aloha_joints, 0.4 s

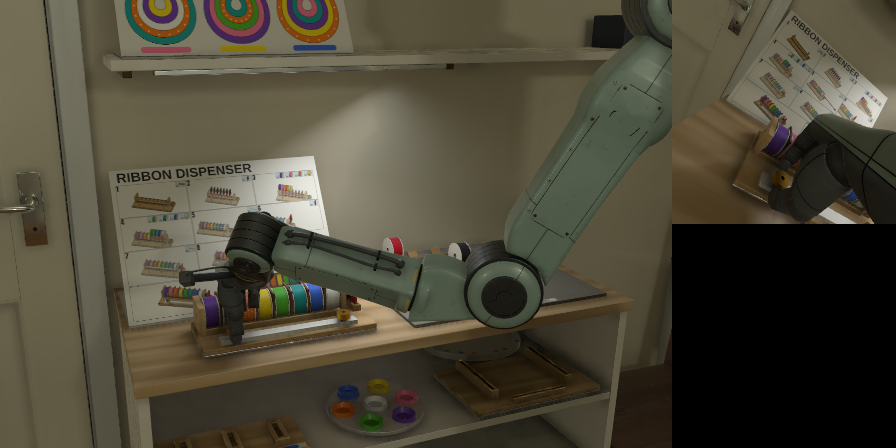R joints -42 21 82 -44 -82 64, 630 295 44, 19 -9 -98, 89 -41 20, 15, tips 19 32 149, 21 80 151, 8 53 84, -13 50 76. Torso joints 672. Base. Camera -320 851 542, 74 -61 -28, -64 -77 0
[-0.727, 0.368, 1.438, -0.771, -1.433, 1.123, 0.13, 0.019, 0.032, 0.149, 0.021, 0.080, 0.151, 0.008, 0.053, 0.084, -0.013, 0.050, 0.076, 0.672, 0.000, 0.000, 0.000]

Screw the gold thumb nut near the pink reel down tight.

[-0.728, 0.368, 1.438, -0.772, -1.433, 1.123, 0.02, 0.001, 0.042, 0.148, 0.038, 0.070, 0.150, 0.008, 0.053, 0.084, -0.013, 0.050, 0.076, 0.672, 0.000, 0.000, -0.001]
